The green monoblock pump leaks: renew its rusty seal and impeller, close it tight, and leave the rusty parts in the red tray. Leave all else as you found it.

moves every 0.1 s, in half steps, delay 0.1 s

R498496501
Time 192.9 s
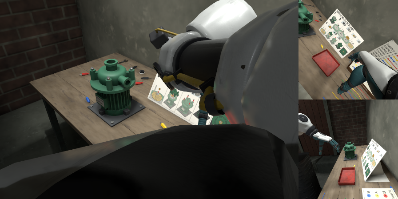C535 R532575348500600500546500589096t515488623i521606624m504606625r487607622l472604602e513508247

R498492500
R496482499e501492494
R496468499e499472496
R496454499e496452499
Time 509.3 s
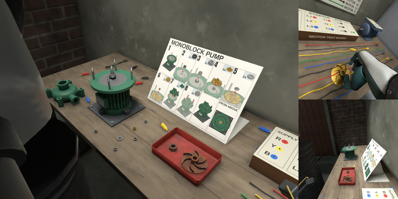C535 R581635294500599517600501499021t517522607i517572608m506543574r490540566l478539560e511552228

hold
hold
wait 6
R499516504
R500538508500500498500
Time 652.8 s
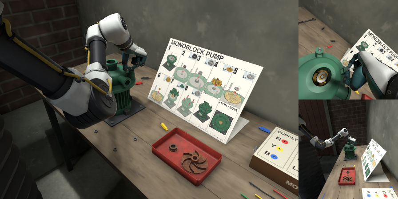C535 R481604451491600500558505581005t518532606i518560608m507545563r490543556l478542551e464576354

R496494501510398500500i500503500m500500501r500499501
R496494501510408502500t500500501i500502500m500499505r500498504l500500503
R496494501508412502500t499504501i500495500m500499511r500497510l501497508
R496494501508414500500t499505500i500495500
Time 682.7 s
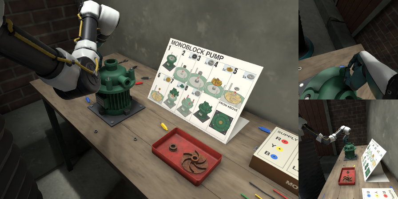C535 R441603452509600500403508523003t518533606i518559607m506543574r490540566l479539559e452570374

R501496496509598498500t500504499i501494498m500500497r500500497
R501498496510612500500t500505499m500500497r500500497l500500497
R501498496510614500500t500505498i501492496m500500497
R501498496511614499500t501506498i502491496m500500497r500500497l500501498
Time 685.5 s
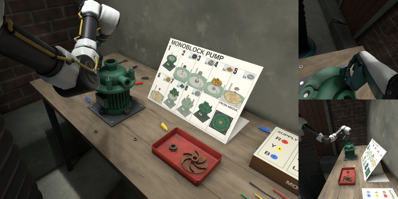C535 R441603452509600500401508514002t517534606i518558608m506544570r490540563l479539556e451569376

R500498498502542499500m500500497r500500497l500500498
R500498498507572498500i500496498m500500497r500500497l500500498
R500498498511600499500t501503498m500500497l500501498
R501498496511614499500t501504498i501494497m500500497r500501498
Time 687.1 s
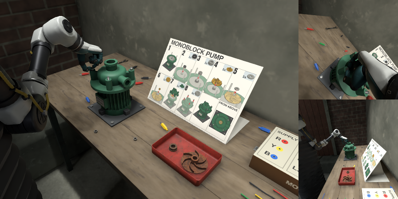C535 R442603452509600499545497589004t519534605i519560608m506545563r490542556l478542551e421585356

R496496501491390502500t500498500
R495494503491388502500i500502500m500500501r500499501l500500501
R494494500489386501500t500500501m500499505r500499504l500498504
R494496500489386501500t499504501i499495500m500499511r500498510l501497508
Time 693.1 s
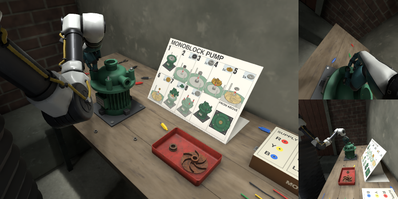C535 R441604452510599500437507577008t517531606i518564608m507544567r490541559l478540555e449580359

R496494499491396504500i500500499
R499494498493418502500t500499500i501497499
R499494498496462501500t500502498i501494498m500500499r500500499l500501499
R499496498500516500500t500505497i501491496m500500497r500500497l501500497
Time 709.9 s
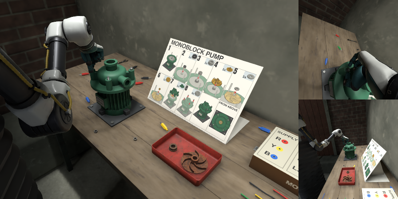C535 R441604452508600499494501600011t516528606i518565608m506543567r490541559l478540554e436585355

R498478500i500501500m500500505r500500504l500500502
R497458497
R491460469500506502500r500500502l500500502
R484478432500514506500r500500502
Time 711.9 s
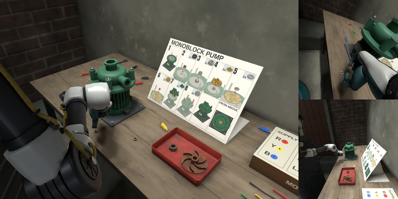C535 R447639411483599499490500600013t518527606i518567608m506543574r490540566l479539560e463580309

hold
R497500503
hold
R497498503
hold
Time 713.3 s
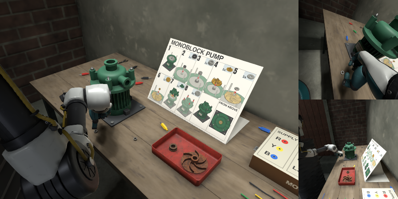C535 R446642412483598498491501600013t518527606i518567608m506543574r490540566l479539560e461581310

R494548500
R496540499
R498526501
R498514501
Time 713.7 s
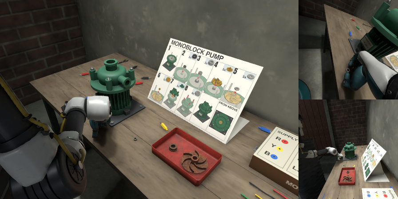C535 R445652411482598498490501600013t518527606i518567608m506543574r490540566l479539560e455584311

hold
R498498500500502500500
Rt500505500i500495500
hold
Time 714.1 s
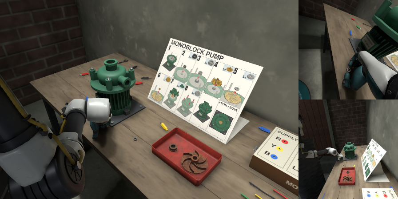C535 R445653412482598498491500600012t518527606i518566608m506543574r490540566l479539560e454584312

R500500500i501495500
Ri501495500
Rt500501500i501495500
Rt500502500i500495500
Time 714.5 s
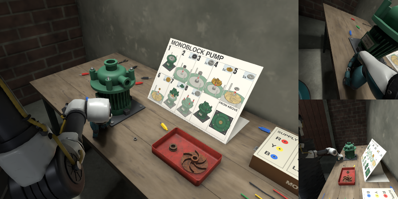C535 R445653412482598498491500600004t518532606i519560608m506543574r490540566l479539560e454584312

Rt500503500i500498500
Rt500500499i500499499
Rt500502498i500497498m500500498r500500497l500500498
Rt500504498i501495497m500500497
Rm500500497r500500497l501500497
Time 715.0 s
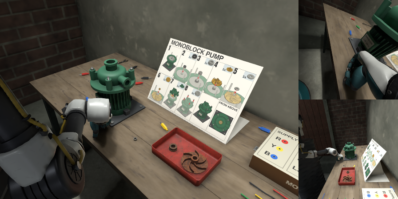C535 R445653412482598498491500600003t518533606i518558607m506543573r490540566l479539559e455584312

Rt500505498i501494498m500500497r500500497
Rm500500497r500500497l501501497
Rm500500497r500500497
Ri501494497m500500497r500500497l500500498
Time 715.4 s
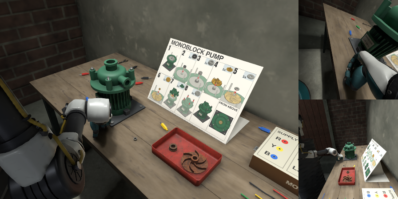C535 R445653412482598498491500600002t518534606i519558608m506543569r490540562l479539556e455584312

R498496501m500500497r500500497l500500498
R498486501
R496472501t500504498m500500497r500501498l500501498
R489446501500498500500t500502499i501496498m500501498
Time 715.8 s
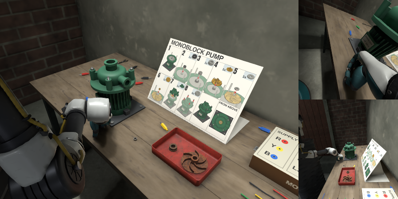C535 R445652412482598498491500600002t518534606i518558608m506543566r491540558l479540553e455584311

R481422501500496500500t500501499i501497498m500501500r499502500l500501500
R475404508500494500500
R473396516500492500500t500502499m500500502
R475392527500490500500i501496498m500500501
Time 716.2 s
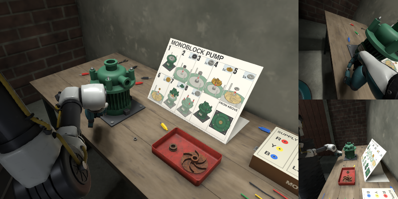C535 R442637412482598498489500599002t518534606i519558608m506544565r490542558l479541552e458582310

R481396536498488500500t500503499i501495498m500500499r500501499
R490398549498486500500t500504498l500501499
R496404557500484500500i500494497m500501498r500501498
R503410563500482500500
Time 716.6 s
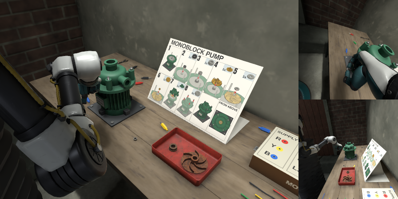C535 R439615419483599496481500598002t518534606i519557608m506544564r490543557l478541552e465581320

R509414570500480500500t500506498i501493497l500500499
R518422579500478502500t500506497m500500499
R524432586500476502500
R533448593500474500500
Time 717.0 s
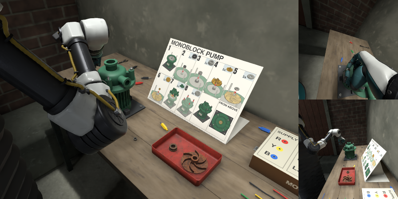C535 R441598434484598494467500594002t518534606i519557608m506545563r490543556l478542551e472575340

R536462596500472500500
R539480590500470500500
R543496585502472499500
R540510572502474499500
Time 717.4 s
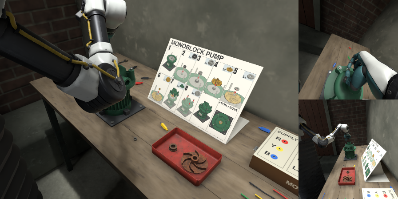C535 R449590454485598490448501585002t518534606i519557609m506545563r490543556l478542551e468568364

R537520559502478500500
R533526549500480500500
R531528543500482498500
R525528533503484497500
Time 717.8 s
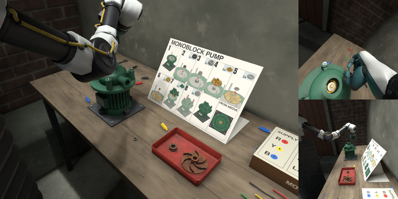C535 R457594468486598487434500575002t518534606i519557609m506545563r490543556l478542551e461558381

R516520518502490499500
R505508505
R500498498500500498500
hold
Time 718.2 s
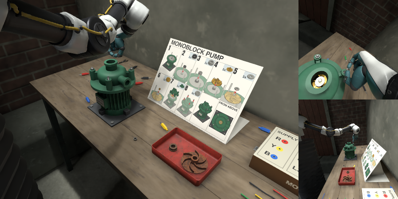C535 R461599473487598487428500569002t518534606i519557609m506545563r490543556l478542551e458549390

hold
hold
hold
Rt501505498
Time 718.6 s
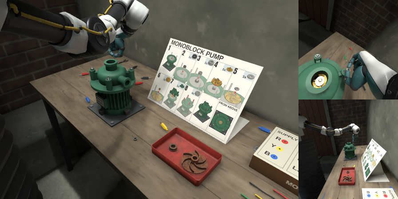C535 R461599473488598487428500569002t518534606i519557609m506545563r490543556l478542551e457549390

Rt500503499i500495497
Rt500502499i500496497m500499502r500500501l501499501
R498500493m500499503r500499502l501499502
R497504489502500499500
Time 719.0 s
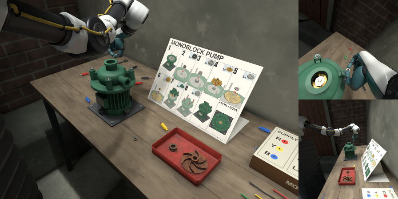C535 R461599473488598487428500569002t518533607i518557608m506545563r490543556l478542551e457549390

R497508489m500500502r500499502l500500502
R498510493
R499506498
hold
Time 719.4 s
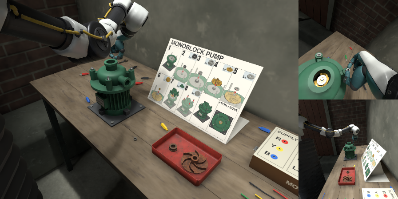C535 R461601472488599488428500569002t518533607i518557608m506544566r490542559l478541553e458552388

hold
R499496496
hold
hold
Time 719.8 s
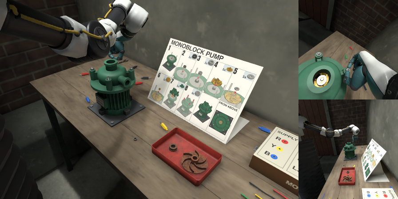C535 R461602472488599488428500569002t518533607i518557608m506544566r490541559l478541554e458552389

hold
hold
R500494494
R500494492
Rt500503498m500500501
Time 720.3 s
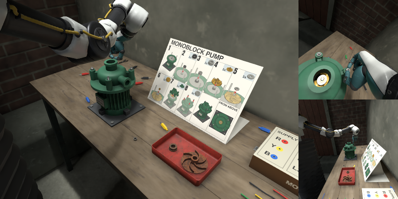C535 R461601472488599488428500569002t518533607i518557608m506544566r490541559l478541554e458552388

Rt500504498i501495498
Rm500500499r500501499l501500499
Rt500505498i501493497m500500498r500501498
R499500496t501507497i502490495l500500498
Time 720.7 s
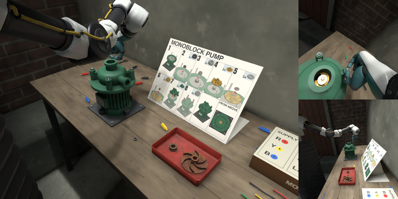C535 R461601471488599488428500569002t518534606i518558608m507544566r490542559l479541553e458553388

R499506496t501509496i502489494m500501498
R499508496499514496500m500501498r500501499l500501499
R500504494501534488500t500508496
R500500494502554482500i502490494r500501499
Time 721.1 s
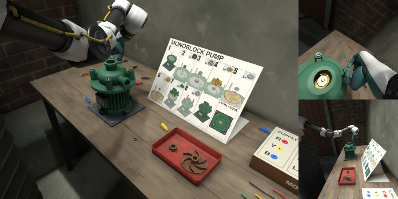C535 R461602472490599488433502574002t518534606i518558609m507545563r490543557l478542552e458554387

R500500494501572480500
R500500494497586479500
R500500494497598481500t501507496l500500499
R500500492499606485500
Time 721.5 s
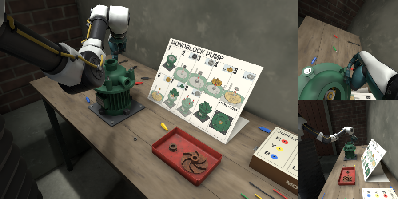C535 R461602472499600491482509598002t518535606i518558609m507545563r490543556l478542551e455567376

R500500492500610490500i502489494
R500500492500612490500t500508496
R500498490499614489500
R498498491499610489500
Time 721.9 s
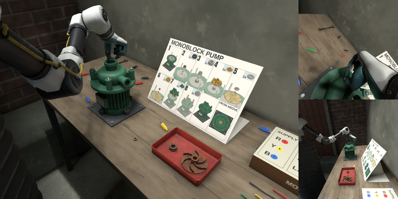C535 R462603471499600492559507581002t519535606i518558608m507545563r490543556l478542551e440572376

R498498491499596489500
R498498493498572491500t499506497i502492495
R498498493499520496500t500502499i501497499
R499498496500464502500t500499500i500501500
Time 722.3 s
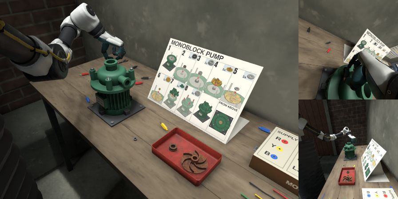C535 R462602471500600491594503533002t519534606i518558608m507545563r490543556l478542551e429565386

R499498496500420508500t500496501i499504500
R499498498500394510500t500494502i499506500
R498498500501382511500t500497500
R497496503501382511500
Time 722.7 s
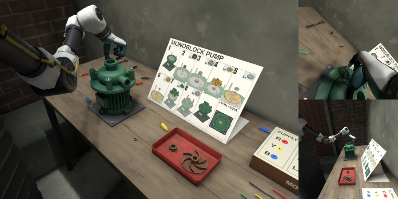C535 R462603470500600491559508581009t519530607i518562608m507545563r490543556l478542551e436571378

R495494503501384511500i500502500m500499503r500499502l500499501
R495494503501386511500t498504500i500496500m500498511r500497510l501497509
R496494501501392511500t498505500i500494500
R496494501501398511500
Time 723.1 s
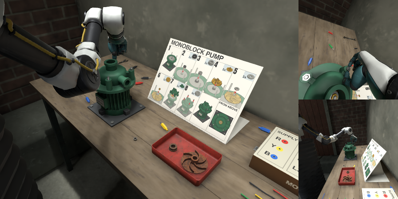C535 R462603471501600490479510597006t518532607i518562609m507543570r490541562l479539556e451569375

R494494499501408511500i500500499
R497492497502422509500t500499500i500498499
R497492497502454507500t501500498i501495497m500501500r500500499
R497494497502506500500t501504497i502491496m500500497r500500497l500500498
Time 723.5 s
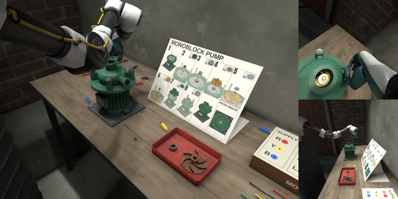C535 R461603471501600491426506567003t517534607i518560608m507543574r490540566l479539559e456558385

R499496496501552496500t501507496i502490495l501500497
R501496494500580494500m500500497r500500497
R501496494500592492500t501507497i502490495m500500497r500500497l501501497
R501498494500600492500m500500497r500500497
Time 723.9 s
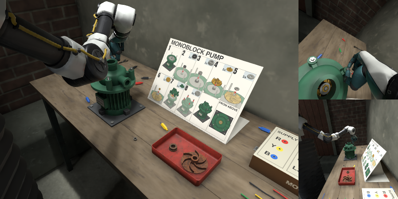C535 R461603471500600491457508590001t518535605i519559608m507543570r490540563l479539557e456563379

R500498494500608490500m500500497r500500497l500500498
R500498494500614490500m500500497r500500497l500500498
R498498491500618490500i500489494m500500497l500500498
R498498491499620489500m500500497r500501498l500501498
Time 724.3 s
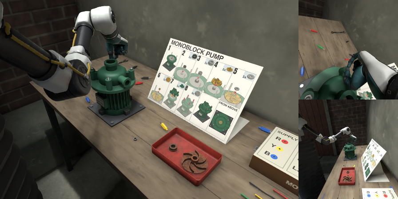C535 R462603471499600491534508594001t519535605i520559608m507543566r490540559l479540553e445572375

R498498491499618487500
R498498493499604487500
R498496493500580490500m500501499r499501499l500501499
R498496493500550494500
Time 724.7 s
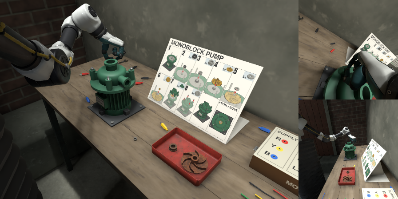C535 R462603471500600491591504542001t519534606i518558608m507543564r491541557l479540552e431567383

hold
Rt499508496m500501499r500501499
R498496493500502500500
hold
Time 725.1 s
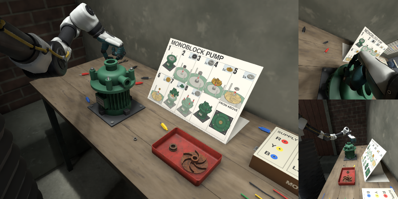C535 R462603471500600491596502528002t519534606i518558608m507545563r490542556l478541551e428563387

R499496498500500500500
hold
hold
hold
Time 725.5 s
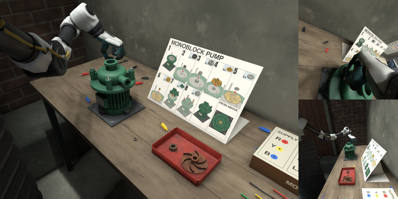C535 R462603471500600491596503528002t519534606i518558608m507545563r490543556l478541551e428563388

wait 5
R499496498501476502500t499505498i501494497
R499498496501446504500t500501500i500499500
R499498496500416506500t501498500i500502500
R499498498500394508500t500496500i499504500
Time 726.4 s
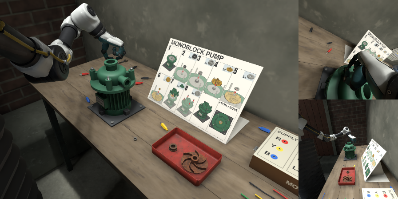C535 R462603471500600491589504545002t519534606i518558608m507545563r490543556l478541551e430567384

R498498500501384511500t500494502i499505500
R498496501501380511500t500497500
R496496501501386511500
R496496501501390511500t498504500i500496500m500498509r500498507l500498506
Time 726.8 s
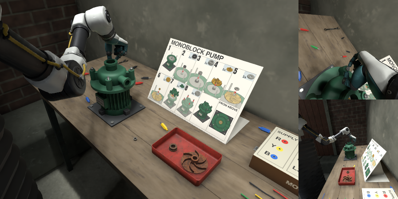C535 R462603471500600491529509595010t519529607i518563608m507545563r490543556l478541551e444572375

R496494501501394511500t498505500i501494499m500498512r500498510l501498508
R496492501501398511500
R496494499500406510500t500503500i500500499
R497494497500422508500t500501500l500500501
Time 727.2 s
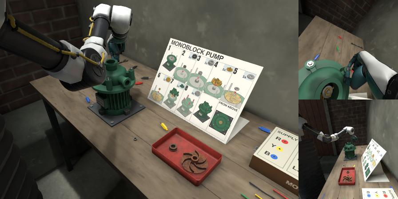C535 R461603471501600491453508588003t518534606i518560609m507543573r490540565l479539558e456564379

R497492497502456507500t500500499i501496498m500500499
R499494498502508500500t500503497i501492497m500500497r500500497l500500498
R499496496499552496500t500502498i501494498
R501498494500580494500t500503499i501494498m500500497r500500497l501500497
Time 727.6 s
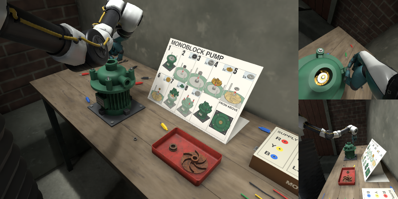C535 R461603472500600492429506570002t518534606i518559607m507543573r490541565l479539559e457557385

R501498494500592492500m500500497r500500497l501500498
R501498494500600492500t500504498i501493497m500500497l500500498
R500500494500606492500t500504498i501492496m500500497r500500497l500500498
R500500492500614490500t501505498i502491496m500500497l500501498
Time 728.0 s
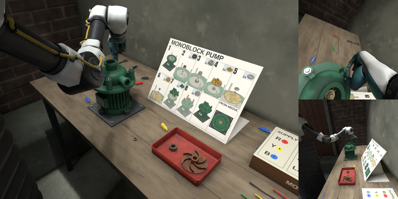C535 R461603471500600491484509598001t518535606i518559608m507543569r490540561l479539556e453569375

R500498492499618487500t501506497i502491495m500500497r500501497
R500498492499618489500i502490495l500501498
R498500491499620489500t500507496m500501498r500501498
R498498493499604489500m500501498r500501498l500501498
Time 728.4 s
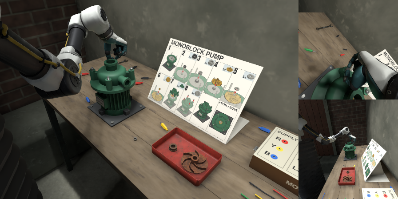C535 R462603471499600491562507578001t519535606i519559608m507543566r490541558l479540553e437571378

R498498493499580489500t499506497i501491495
R498498493500532494500t500503499i500496498m500499500r499500500l501500500
R498498493500478500500t501500500i500501500m500499501r500499501l500499501
R499498496500430506500t500497501i500503500
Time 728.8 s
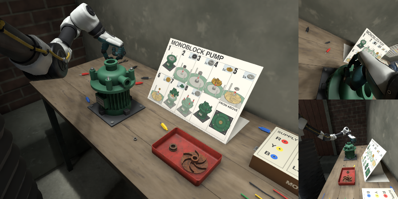C535 R462603471500600491594503534002t519534606i519558608m507544564r490542557l479541552e429564386

R500498498500400508500t500495501i500505500m500500501
R500496500501386511500
R498496501501380511500t500499499
R496496501501380511500t500500499i500502500m500500502r500500501l501500501
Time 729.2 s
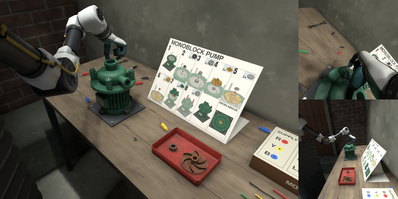C535 R462603470500600491556508583008t519530607i519563608m507543565r490541558l478540552e438572377

R495494503501388511500t499500500m500500505r500500503l501499504
R498492501501392511500t499505500i500495500m499500509r500499508l501499507
R498492501501396511500i500495500
R496494499501402511500t499504500i500495500
